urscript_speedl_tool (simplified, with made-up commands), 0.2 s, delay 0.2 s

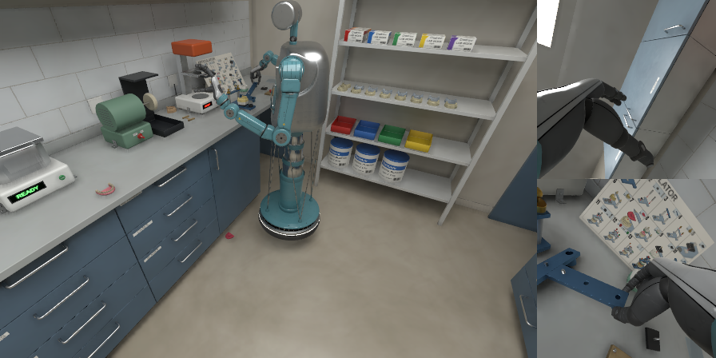R -95 573 2095, 0 100 1, -88 0 48, 16, tips 15 25 124, 16 68 125, 6 44 63. L -342 343 1309, -96 -22 14, -23 97 -7, 96, tips 15 12 123, 21 -106 124, 4 -106 125. Base. Camera 1580, 0 58 81, 100 -1 0

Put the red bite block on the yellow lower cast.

right: speedl(in_tool([0.093, -0.002, -0.074, 0.00, 0.00, 0.00]), a=5)
right: rq_move(251)
right: set_thumb([0.000, 0.000, 0.000])
right: set_index([0.000, 0.000, 0.000])
right: set_middle([0.000, 0.000, 0.000])
left: speedl(in_tool([0.000, 0.000, 0.000, 0.00, 0.00, 0.00]), a=5)
left: rq_move(0)
left: set_thumb([0.000, 0.000, 0.000])
left: set_index([0.000, 0.000, 0.000])
left: set_middle([0.000, 0.000, 0.000])
set_base([0.000, 0.000, 0.00])
